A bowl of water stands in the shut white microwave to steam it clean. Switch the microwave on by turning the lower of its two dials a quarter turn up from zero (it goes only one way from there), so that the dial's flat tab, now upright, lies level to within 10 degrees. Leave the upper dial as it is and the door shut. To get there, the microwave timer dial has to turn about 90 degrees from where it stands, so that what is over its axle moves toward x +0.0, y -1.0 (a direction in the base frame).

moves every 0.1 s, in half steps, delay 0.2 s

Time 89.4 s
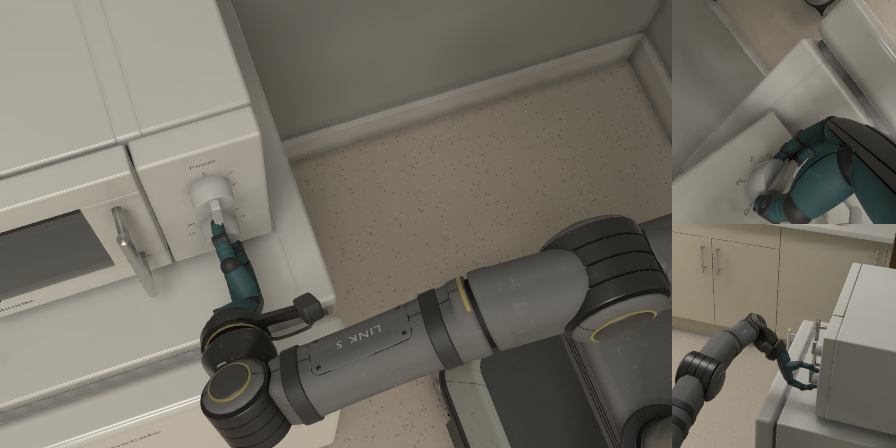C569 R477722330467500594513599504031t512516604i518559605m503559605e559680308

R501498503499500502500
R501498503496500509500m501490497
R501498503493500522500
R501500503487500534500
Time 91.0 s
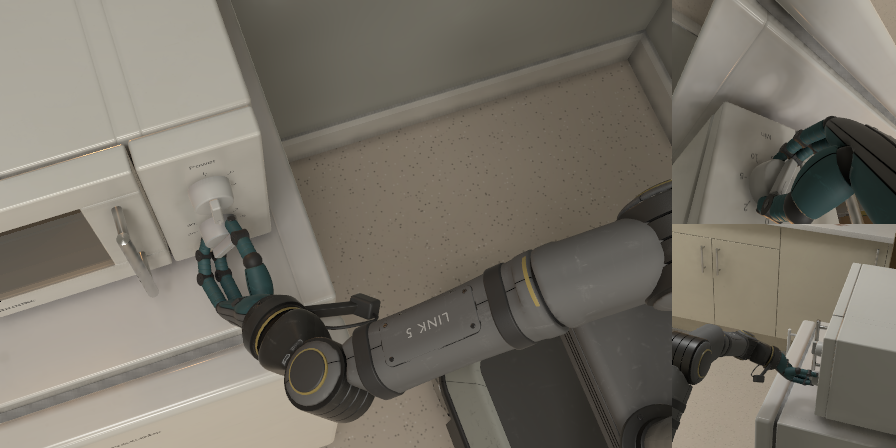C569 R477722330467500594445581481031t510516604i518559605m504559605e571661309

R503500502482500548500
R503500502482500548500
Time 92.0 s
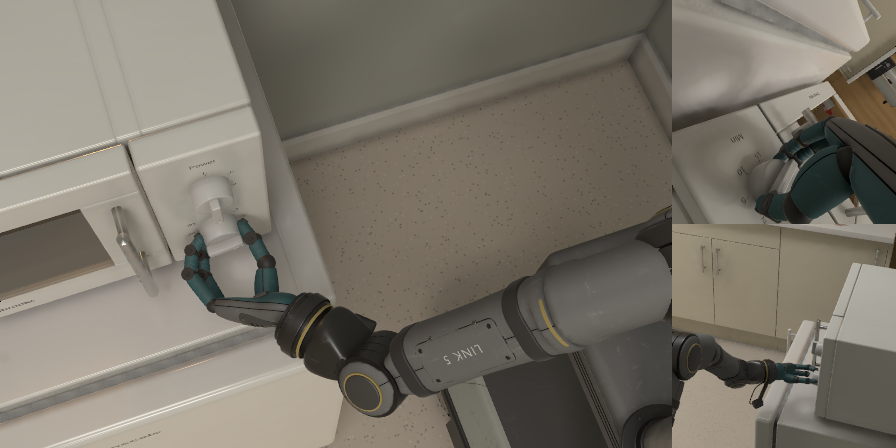C569 R477722330467500594408522467031t512516604i518559605m504559605e573660305

hold
hold
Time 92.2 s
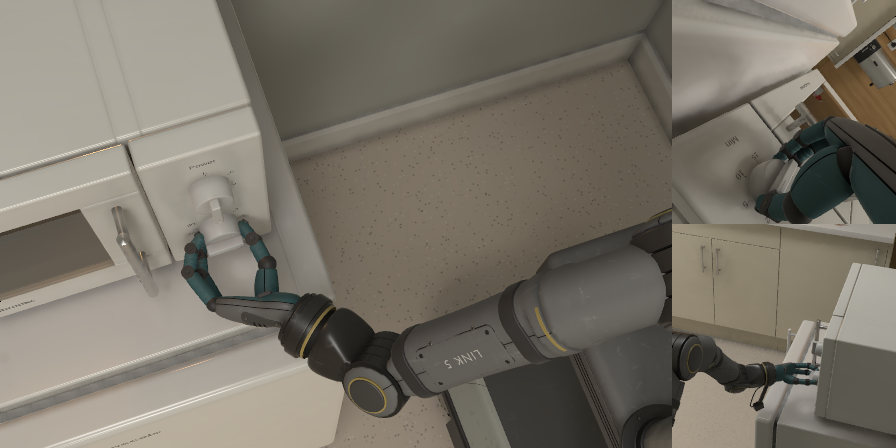C569 R477722330466501594406511466031t512516604i518559605m504559605e572661305

hold
hold
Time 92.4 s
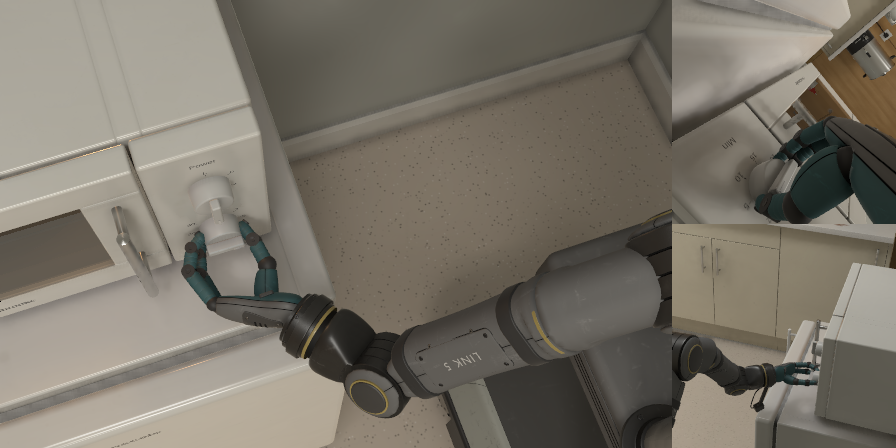C569 R477722330466500594406506466031t512516604i518559605m504559605e572661305

hold
hold
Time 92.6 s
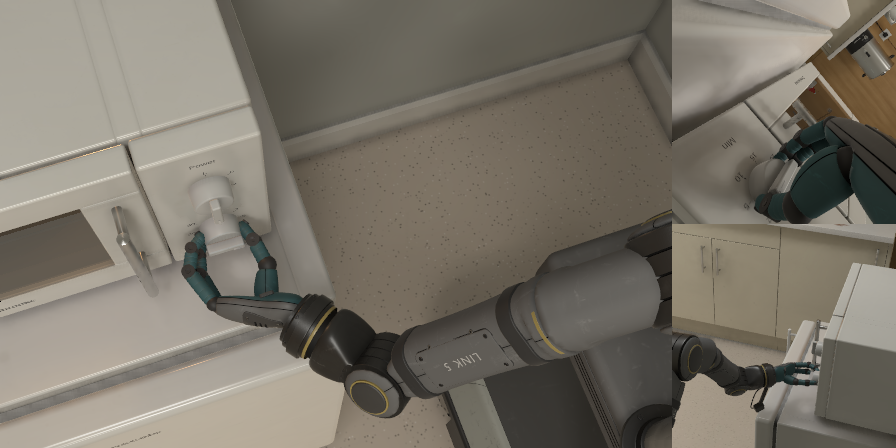C569 R477722330466500594406506466031t512516604i518559605m504559605e572661305

hold
hold
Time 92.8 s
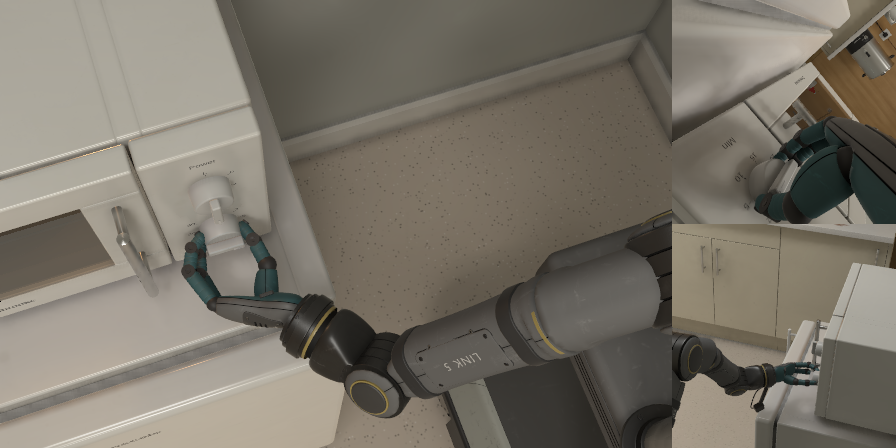C569 R477722330466500594406506466031t512516604i518559605m504559605e572661305

hold
hold
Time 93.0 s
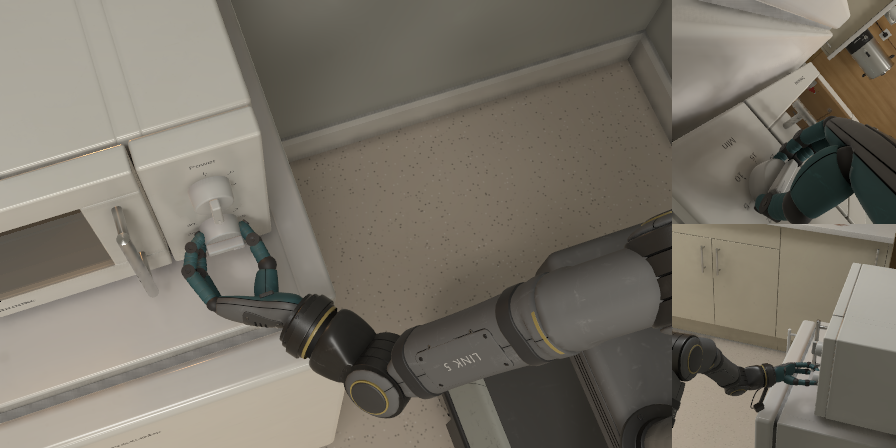C569 R477722330466500594406506466031t512516604i518559605m504559605e572661305

hold
hold
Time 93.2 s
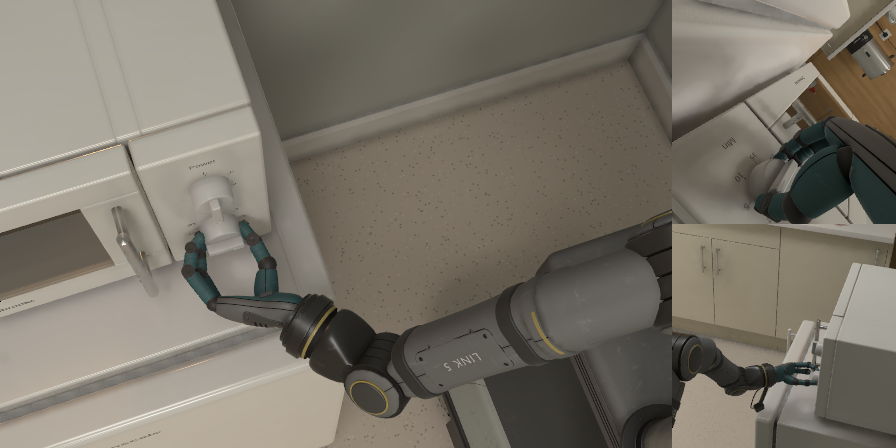C569 R477722330466500594406506466031t512516604i518559605m504559605e572661305

hold
hold
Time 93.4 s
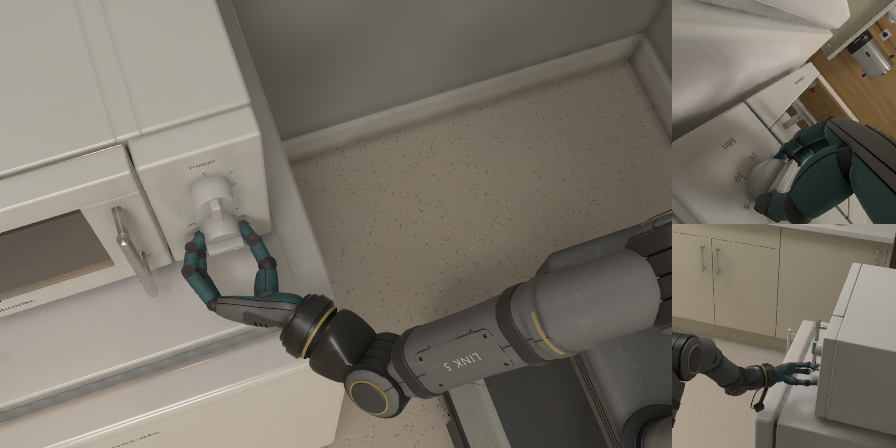C569 R477722330466500594406506466031t512516604i518559605m504559605e572661305

hold
hold
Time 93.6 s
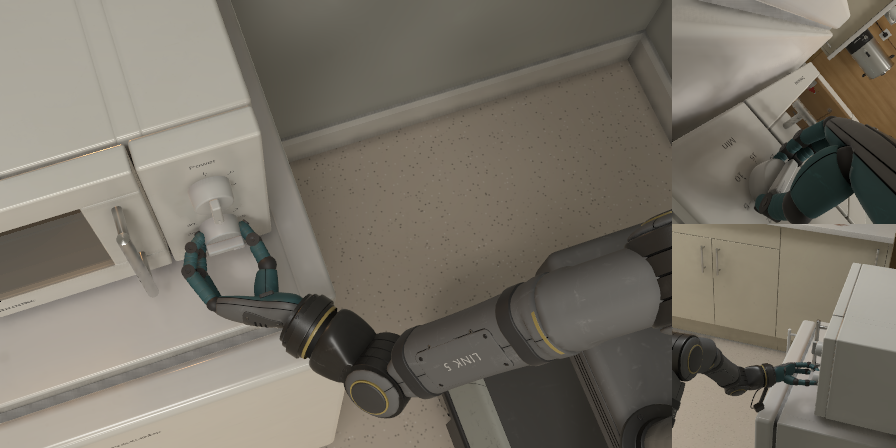C569 R477722330466500594406506466031t512516604i518559605m504559605e572661305

hold
hold
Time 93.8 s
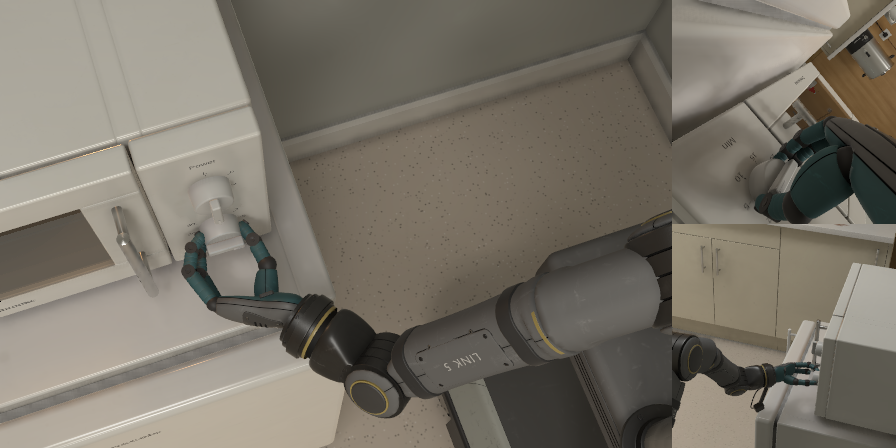C569 R477722330466500594406506466031t512516604i518559605m504559605e572661305

hold
hold
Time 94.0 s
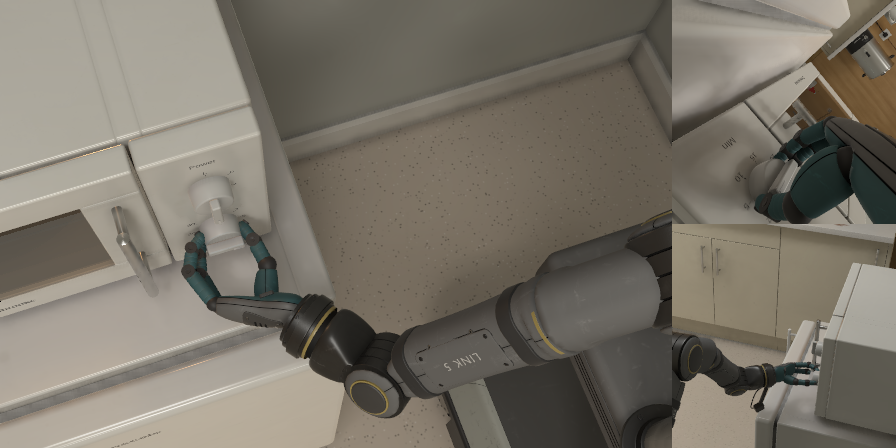C569 R477722330466500594406506466031t512516604i518559605m504559605e572661305

hold
hold
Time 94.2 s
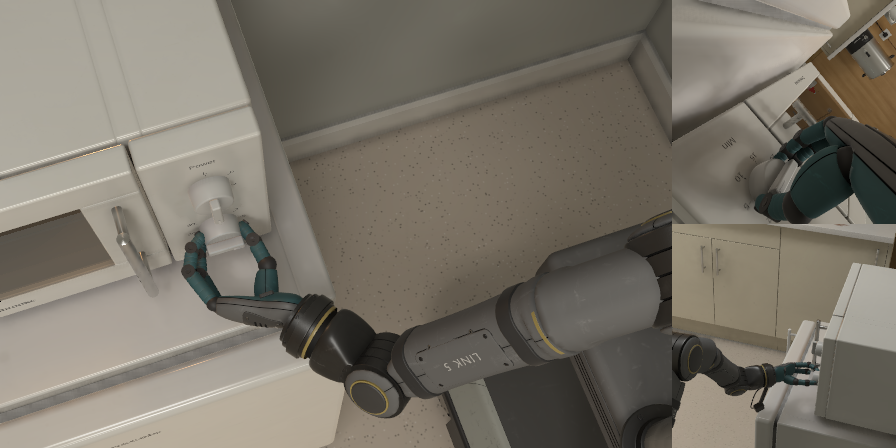C569 R477722330466500594406506466031t513516604i518559605m504559605e572661305

hold
hold
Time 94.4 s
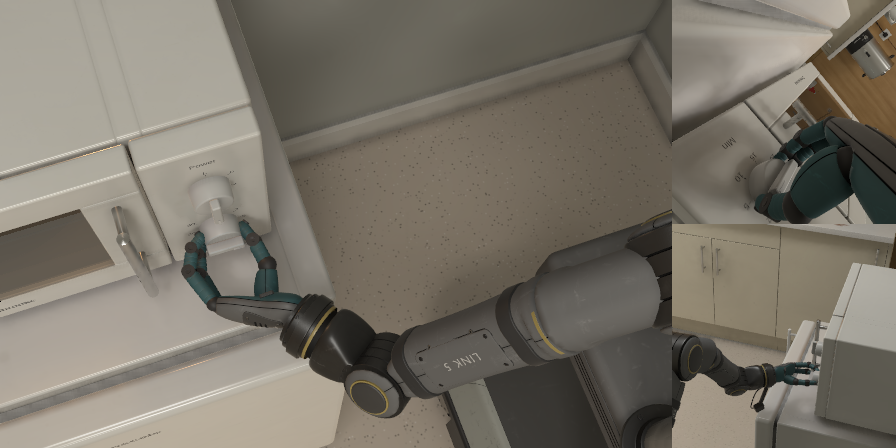C569 R477722330466500594406506466031t513516604i518559605m504559605e572661305

hold
hold
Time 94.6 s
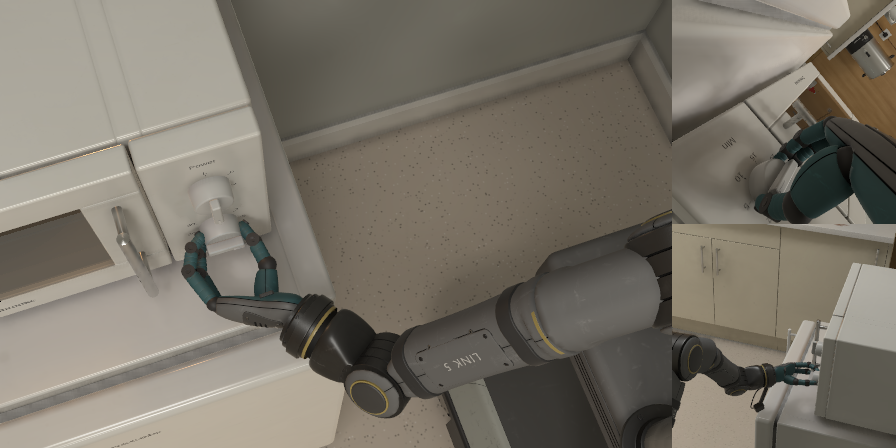C569 R477722330466500594406506466031t513516604i518559605m504559605e572661305

hold
hold
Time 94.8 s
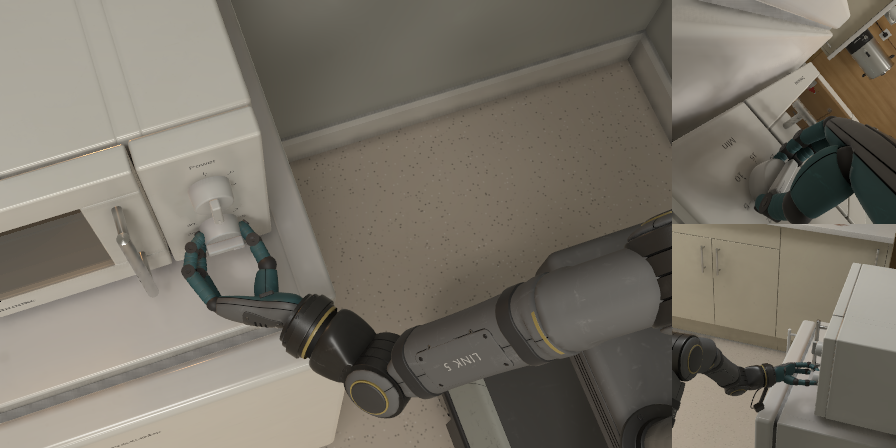C569 R477722330466500594406506466031t513516604i518559605m504559605e572661305

hold
hold
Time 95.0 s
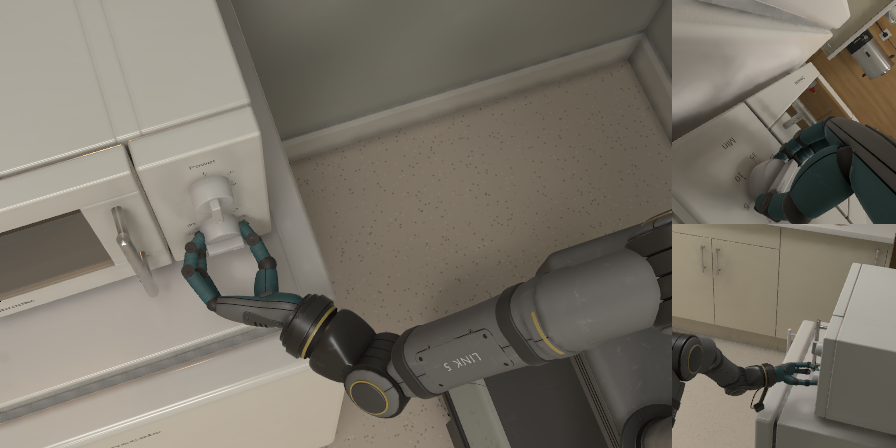C569 R477722330466500594406506466031t513516604i518559605m504559605e572661305

hold
hold
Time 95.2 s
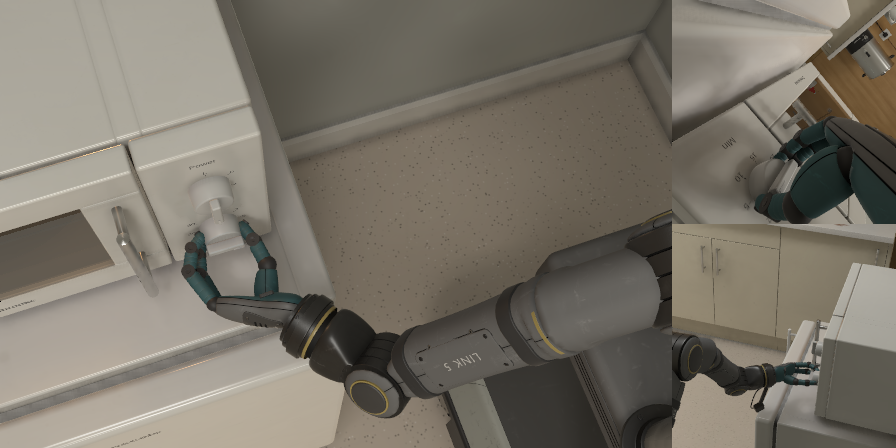C569 R477722330466500594406506466031t513516604i518559605m504559605e572661305

hold
Rt508527491
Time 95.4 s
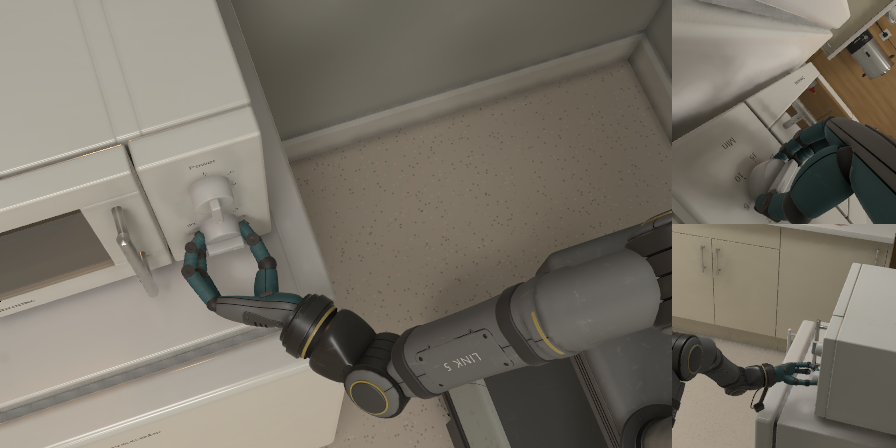C569 R477722330466500594406506466031t513516604i518559605m504559605e572661305

hold
hold
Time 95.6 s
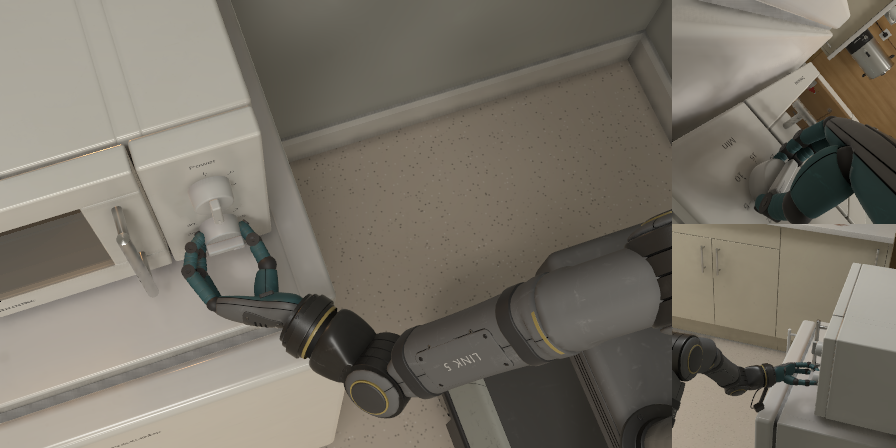C569 R477722330466500594406506466031t513516604i518559605m504559605e572661305

hold
hold
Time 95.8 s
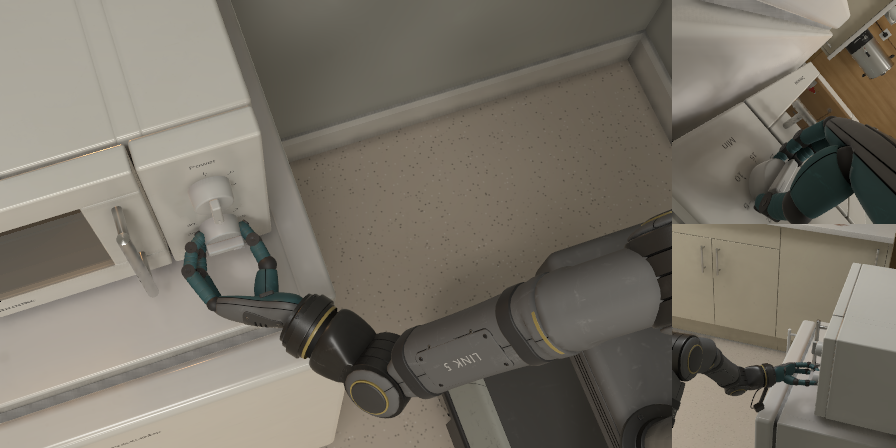C569 R477722330466500594406506466031t513516604i518559605m504559605e572661305

hold
hold
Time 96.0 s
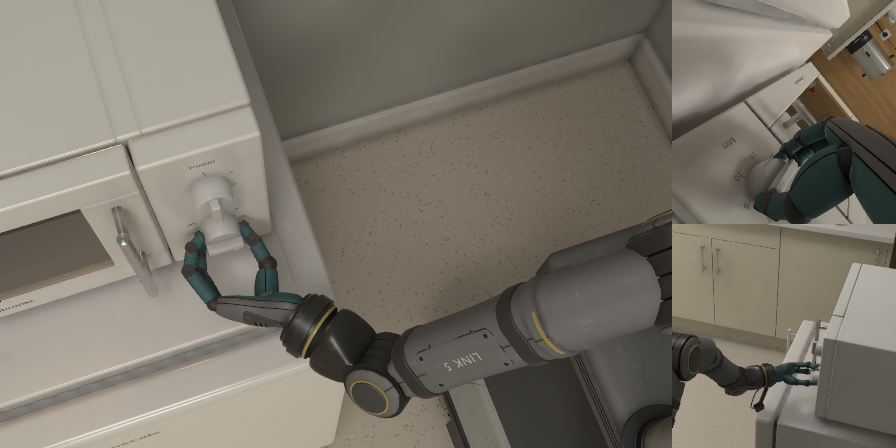C569 R477722330466500594406506466031t514516604i518559605m504559605e572661305

hold
hold
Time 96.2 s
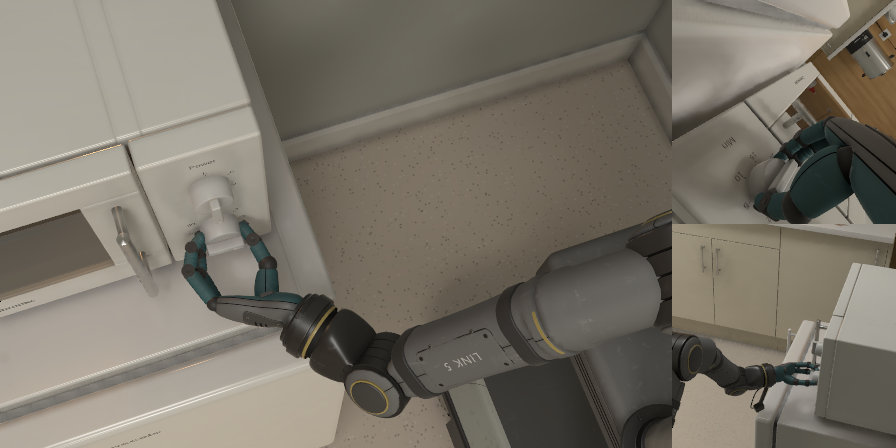C569 R477722330466500594406506466031t514516604i518559605m504559605e572661305

hold
hold
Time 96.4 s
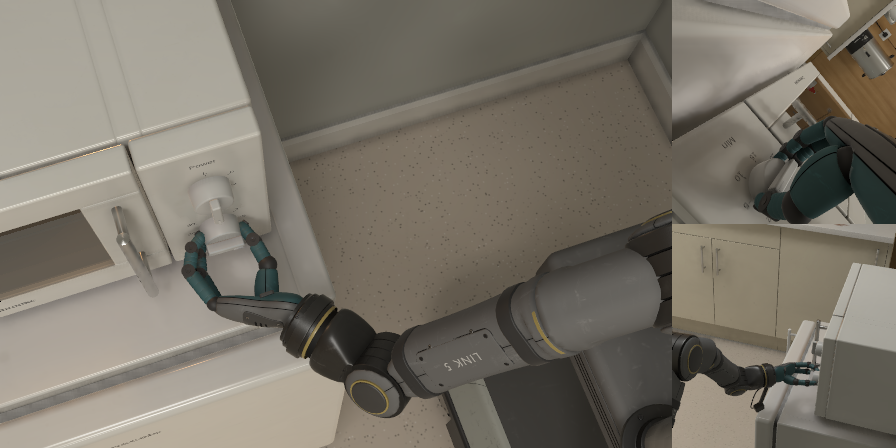C569 R477722330466500594406506466031t514516604i518559605m504559605e572661305

hold
hold
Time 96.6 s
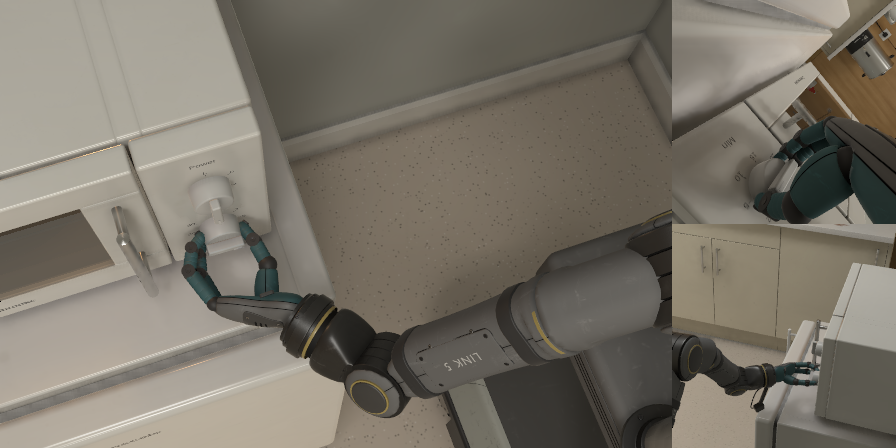C569 R477722330466500594406506466031t514516604i518559605m504559605e572661305

hold
hold
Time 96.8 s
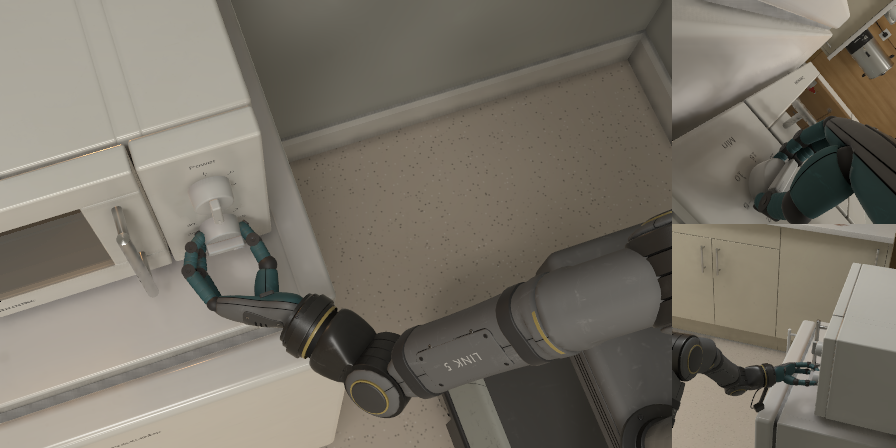C569 R477722330466500594406506466031t514516604i518559605m504559605e572661305

hold
Rt506527492
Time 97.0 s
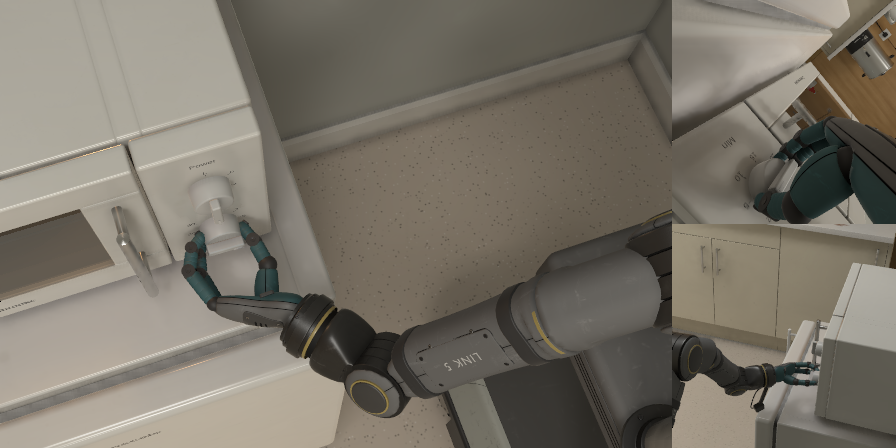C569 R477722330466500594406506466031t514516604i518559605m504559605e572661305

hold
hold
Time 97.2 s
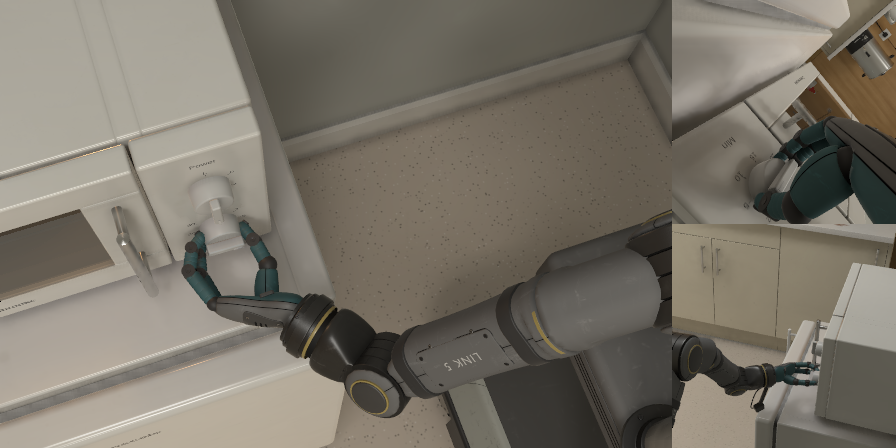C569 R477722330466500594406506466031t514516604i518559605m504559605e572661305

hold
hold
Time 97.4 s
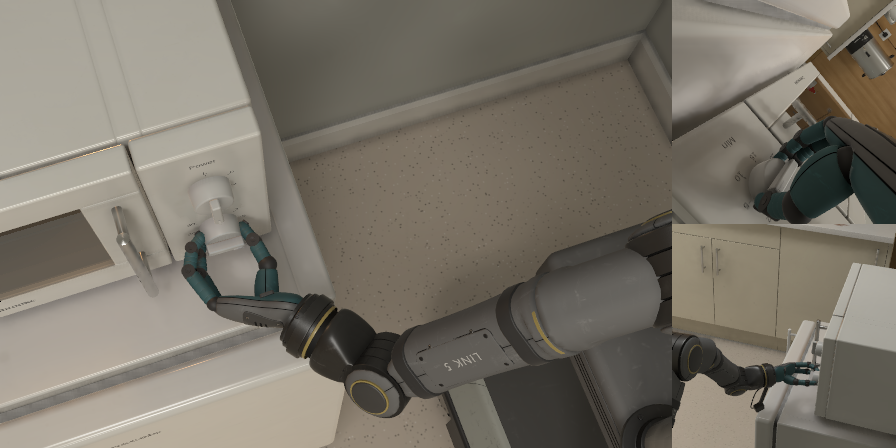C569 R477722330466500594406506466031t514516604i518559605m504559605e572661305

hold
hold
